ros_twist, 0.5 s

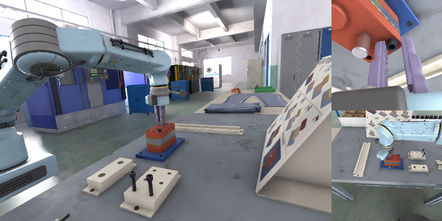R 364 -484 94, 0 0 -100, 48 87 0, 17. Camera -171 -786 237, 87 46 -18, 45 -89 -8

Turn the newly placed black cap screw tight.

twist: {linear: {x: 0.000, y: -0.006, z: 0.004}, angular: {x: 0.00, y: 0.00, z: 0.45}}
gripper: {position: 0.017}
